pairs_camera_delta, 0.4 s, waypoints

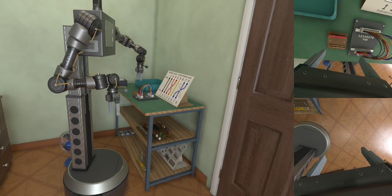R -207 91 1072, 5 99 9, 53 5 -84, 110. L -83 -200 1778, -8 98 17, 34 19 -92, 105. Base. Camera 1265, 5 -96 -28

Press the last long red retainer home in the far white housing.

R: position x=+0 y=+0 z=+0 | L: position x=+18 y=+92 z=+62 rotation rx=+5.4 ry=-5.6 rz=+0.5 | base forward=+0 left=+0 turn_left=+0.0
